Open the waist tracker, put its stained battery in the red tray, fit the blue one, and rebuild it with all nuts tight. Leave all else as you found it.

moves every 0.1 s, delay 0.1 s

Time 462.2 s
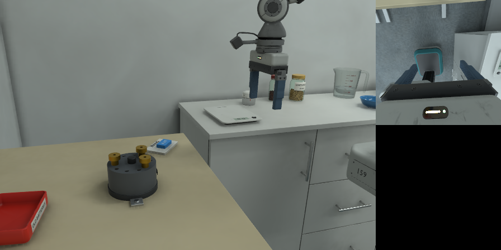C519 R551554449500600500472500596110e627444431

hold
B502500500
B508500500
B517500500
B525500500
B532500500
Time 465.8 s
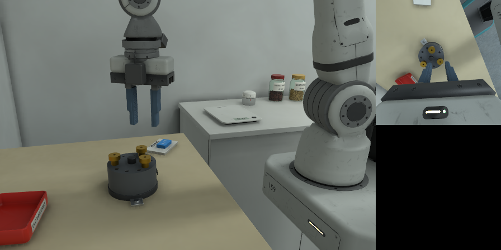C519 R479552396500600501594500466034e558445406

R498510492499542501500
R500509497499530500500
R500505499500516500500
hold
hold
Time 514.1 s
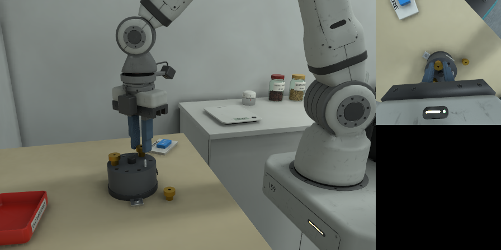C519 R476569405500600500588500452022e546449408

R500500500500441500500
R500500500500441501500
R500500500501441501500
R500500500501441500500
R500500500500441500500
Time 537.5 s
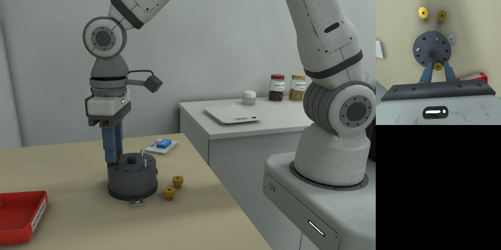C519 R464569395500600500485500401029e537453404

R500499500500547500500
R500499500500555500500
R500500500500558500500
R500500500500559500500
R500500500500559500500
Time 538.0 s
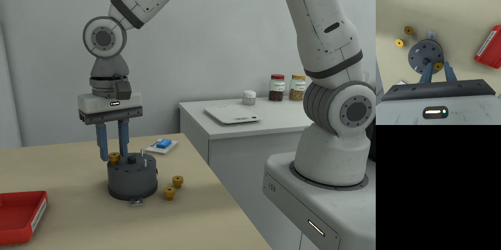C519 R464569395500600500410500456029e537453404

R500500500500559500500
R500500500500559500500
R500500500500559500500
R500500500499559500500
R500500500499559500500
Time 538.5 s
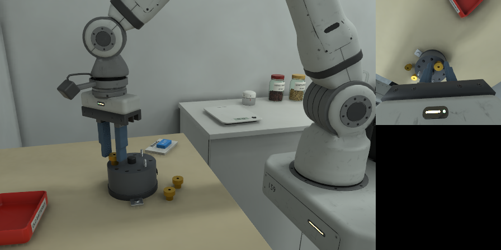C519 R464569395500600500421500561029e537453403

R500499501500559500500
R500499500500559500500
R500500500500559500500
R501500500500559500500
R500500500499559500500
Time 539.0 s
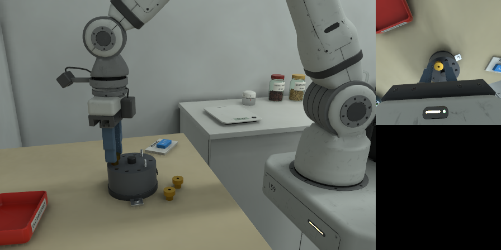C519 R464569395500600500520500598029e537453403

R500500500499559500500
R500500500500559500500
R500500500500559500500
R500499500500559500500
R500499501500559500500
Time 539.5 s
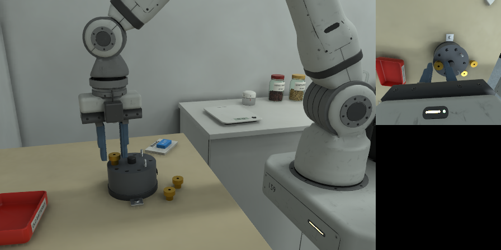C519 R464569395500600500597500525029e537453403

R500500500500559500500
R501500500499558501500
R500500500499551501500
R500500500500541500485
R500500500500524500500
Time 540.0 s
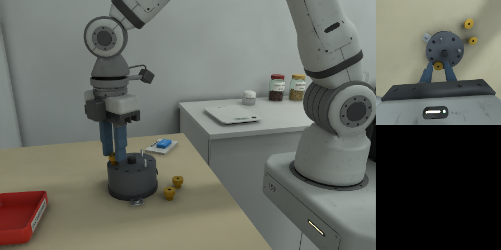C519 R464569395500600500571500430029e537453404

R500500500500508500500
hold
R501500500500497500500
R501499500500483500500
R501499500500467500490
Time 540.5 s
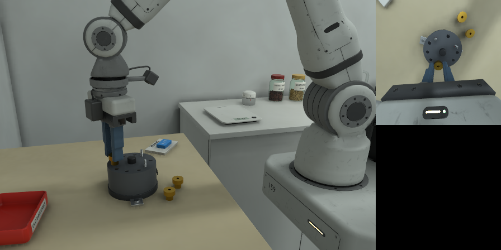C519 R464569395500600500565500424022e537453404

R501499500501453500500
R500499500501445500500
R500499500501442500500
R500499500500441500500
R500499500500441500500
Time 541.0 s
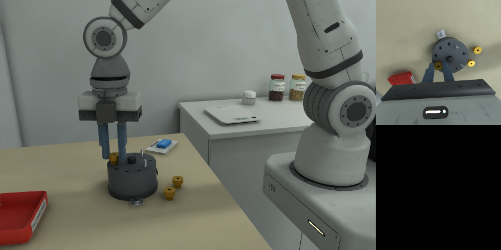C519 R464569395500600500600500508021e537453404

R500499500501441500500
R500499500501441500500
R500499500500441500500
R500499500500441500500
R499499500501441500500
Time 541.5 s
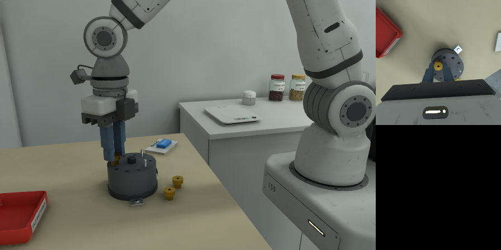C519 R464569395500600500537500593021e537453404

R499499500501441500500
R499499500501441500500
R499499499500441500500
R499499499500440500500
R499499499500440500500
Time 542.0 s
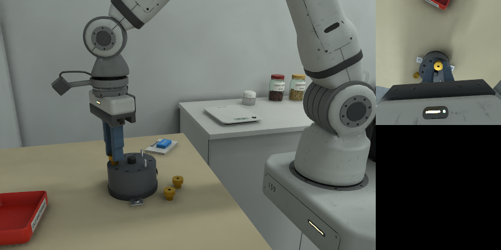C519 R464569395500600500433500574021e537453404

R500499499500441501500
R500499499500441501500
R500499499501441500500
R500499499501441500500
R500499499500441500500
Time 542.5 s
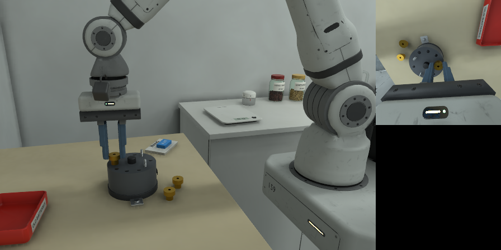C519 R464569395500600500404500472021e537453404

R500499499500441500500
R500499499500443500500
R501500499500449500500
R501500499500459500510
R501500499500476500508
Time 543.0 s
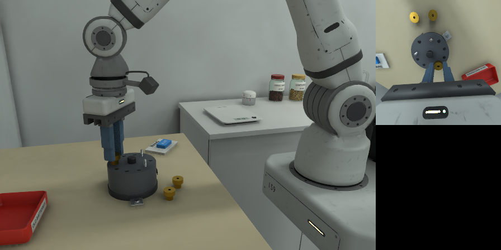C519 R464569395500600500474500403021e537453404

hold
R500499500500499500500
hold
hold
hold
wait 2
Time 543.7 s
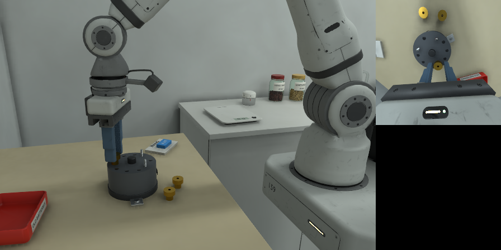C519 R464568395500600500487500401029e537453404

R500500500500516500500
R500500500500535500500
R500500500500548500500
R500500500500555500500
R500500500499558500500
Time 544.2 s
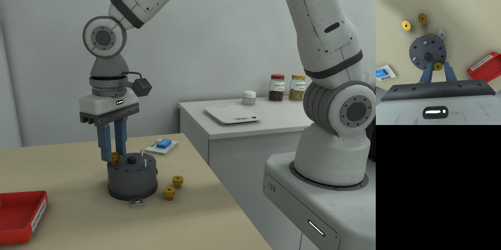C519 R464569395500600500437500422029e537453404

R500500500499559500500
R501500501500559500500
R501500500500559500500
R500500500500559500500
R500499500500559500500
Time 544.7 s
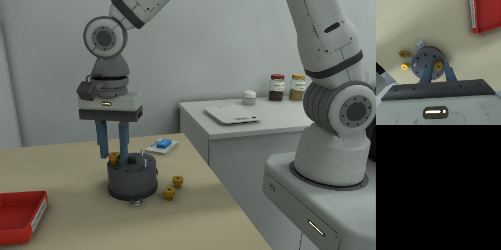C519 R464569395500600500402500522029e537453404

R500499500500559500500
R500500500499559500500
R500500500499559500500
R500500500500559500500
R500500500500558500500
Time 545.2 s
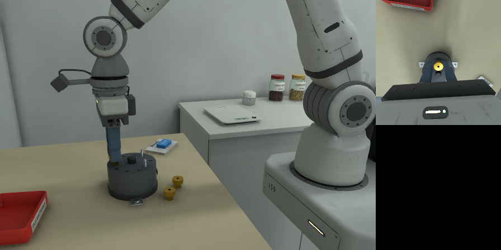C519 R464569395500600500477500597029e537453404

R500500500499559500500
R500500500499559500500
R500500500500559500500
R500500500500559500500
R500499500500559500500
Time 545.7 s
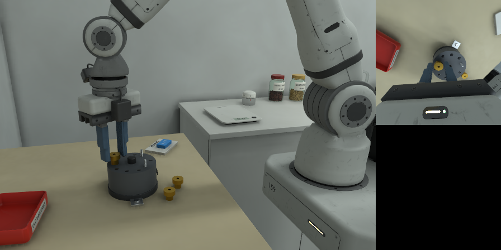C519 R464569395500600500577500564029e537453404

R501499500499559500500
R500500500499559500500
R500500500500559500500
R500500500500558500500
R500500500500551500500
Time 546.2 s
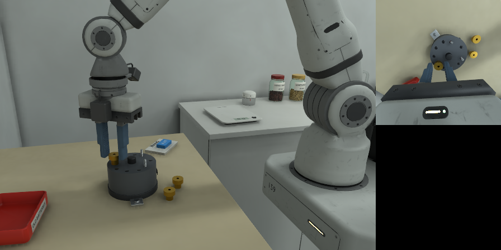C519 R464569395500600500592500460029e537453404

R500500501500541500485
R500500500500523500500
R500499500500508500500
hold
R500499500500497501500
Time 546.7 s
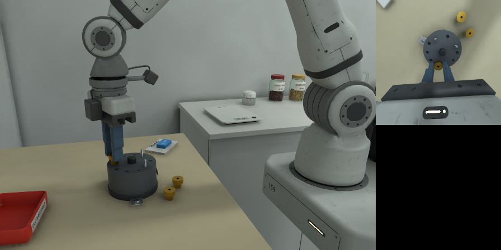C519 R464569395500600500561500421022e537453404

R500499500500483500500
R500499500500467500490
R500499500500453500500
R500499500500445500500
R500499500500442500500
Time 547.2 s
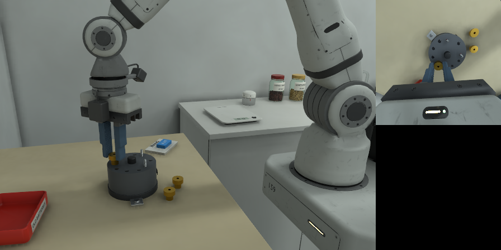C519 R464569395500600500594500465021e537453404

R500499500501441500500
R500499500501441500500
R500499500500441500500
R500499500500441500500
R500499500500441500500
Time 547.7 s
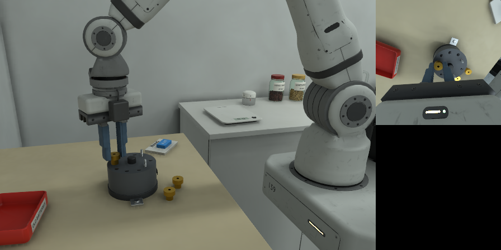C519 R464569395500600500573500568021e537453404

R500499500500441500500
R499499500500441500500
R499499500500441500500
R499499500501441500500
R499499500501441500500
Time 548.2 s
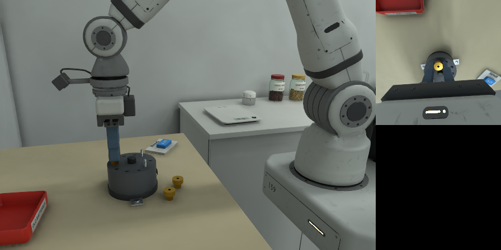C519 R464569395500600500471500596021e537453404

R499499500500441501500
R499499500500441501500
R500499499500441500500
R500499499501441500500
R500499499501441501500
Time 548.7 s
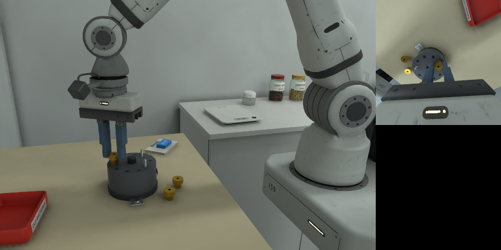C519 R464569395500600500401500517021e537453404

R500499499500441500500
R500499499500441500500
R500499499500441500500
R500499499500442500500
R500499500500449500500
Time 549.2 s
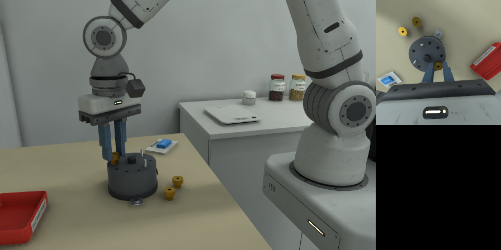C519 R464569395500600500441500419021e537453404

R500499500500459500510
R500499500500476500508
R500499500500491500500
hold
R501500500
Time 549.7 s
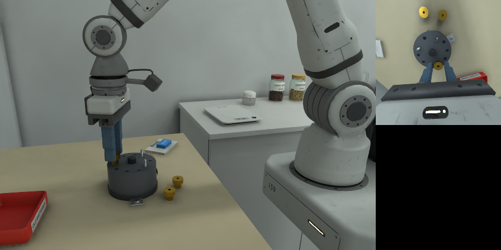C519 R464568395500600500488500401029e537453404

hold
hold
R500500500
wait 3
R500500500500517500500
R500500500500535500500
R500500500500548500500
R500500500500555500500
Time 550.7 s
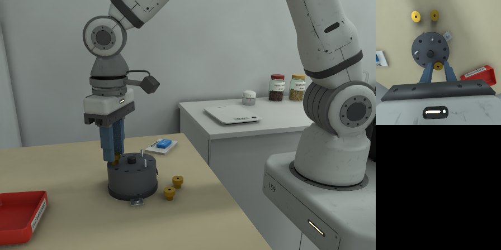C519 R464568395500600500463500407029e537453404

R500500500500558500500
R500499500500559500500
R500499500500559500500
R500500500499559500500
R500500500499559500500
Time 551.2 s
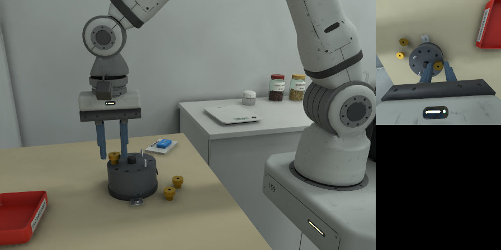C519 R464568395500600500401500489029e537453404

R501500500500559500500
R501500500500559500500
R500500500500559500500
R500499500500559500500
R500500500499559500500
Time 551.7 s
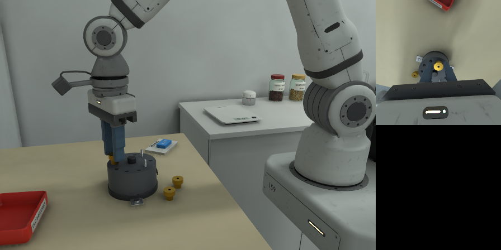C519 R464569395500600500446500584029e537453404

R500500500499559500500
R500500500500559500500
R500500500500559500500
R500500500499559500500
R500499500499559500500
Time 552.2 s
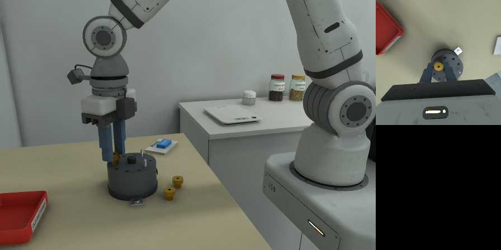C519 R464569395500600500551500586029e537453404

R500499500500559500500
R500500500500559500500
R500500500500559500500
R500500500500559500500
R501500500500557500500
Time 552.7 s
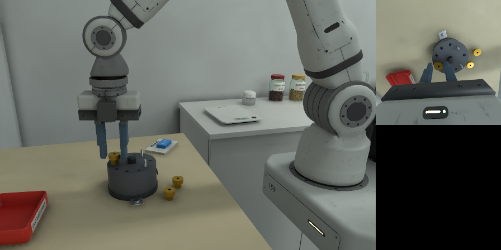C519 R464568395500600500600500492029e537453404

R501500500499551500500
R500499500499541501485
R500499500500524500500
R500500500
hold
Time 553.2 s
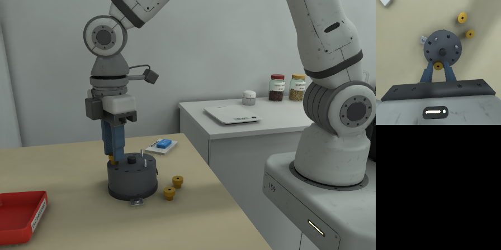C519 R464568395500600500562500421023e537453404

hold
hold
R500500500500497500500
R500500500500483500490
R500500500500467500500
R500500500500454500500
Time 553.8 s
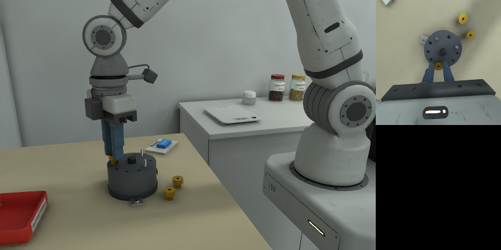C519 R464568395500600500569500428022e537453404

R500500500500445500500
R500500500500442500500
R500500500500441501500
R500500500500441501500
R500500500501441500500
